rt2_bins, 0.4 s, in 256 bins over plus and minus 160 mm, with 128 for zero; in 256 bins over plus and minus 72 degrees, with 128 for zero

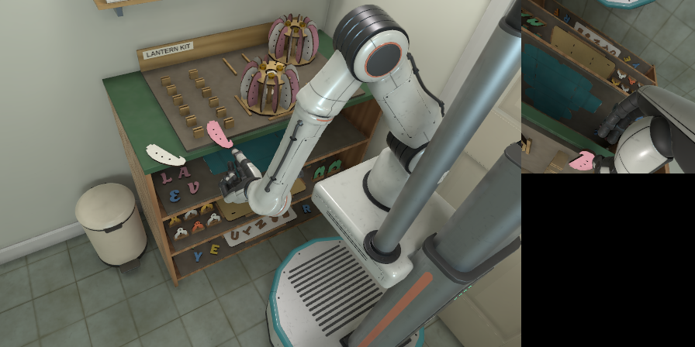R 408 311 873, 100 -10 0, 1 3 -100, 30, tips 21 38 177, 33 89 178, 9 89 178, -14 57 94, -30 55 85. Base. Camera -265 678 1699, 54 -37 -75, -50 -86 7

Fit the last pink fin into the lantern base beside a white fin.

0 131 127 129 128 128 128 224 128 131 128 128 124 128 128 124 128 128 128 129 128 128 129 128 128 128
